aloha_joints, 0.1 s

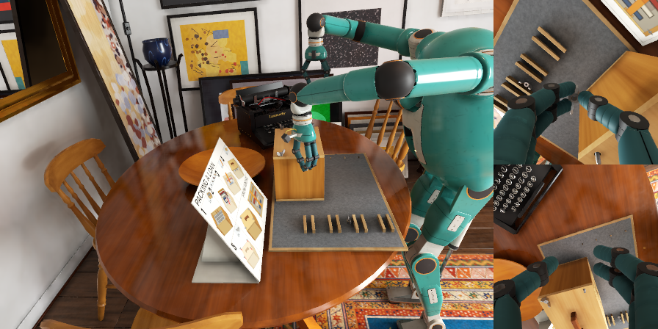R joints 82 75 -51 105 99 -104 -114, 440 -291 337, 0 -1 -100, -96 27 -1, 40, tips 0 -29 145, 12 28 146, -12 28 147. L joints 97 54 -92 86 -81 76 -3, 515 199 187, -3 4 -100, 60 -80 -5, 4, tips 0 11 146, 12 -8 147, -12 -11 147. Torso joints 480. Base. Camera 567 1273 736, 12 -89 -44, -99 -8 -9
[1.686, 0.947, -1.602, 1.500, -1.407, 1.335, -0.059, 0.03, 0.000, 0.011, 0.146, 0.012, -0.008, 0.147, -0.012, -0.011, 0.147, 1.429, 1.314, -0.889, 1.827, 1.728, -1.808, -1.998, 0.32, 0.000, -0.029, 0.145, 0.012, 0.028, 0.146, -0.012, 0.028, 0.147, 0.480, 0.000, 0.000, 0.000]

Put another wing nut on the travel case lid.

[1.746, 0.931, -1.590, 1.551, -1.360, 1.368, 0.368, 0.00, 0.000, 0.004, 0.143, 0.012, -0.002, 0.145, -0.012, -0.003, 0.144, 1.428, 1.315, -0.889, 1.827, 1.728, -1.808, -1.998, 0.32, 0.000, -0.029, 0.145, 0.012, 0.028, 0.146, -0.012, 0.028, 0.147, 0.480, 0.000, 0.000, 0.000]
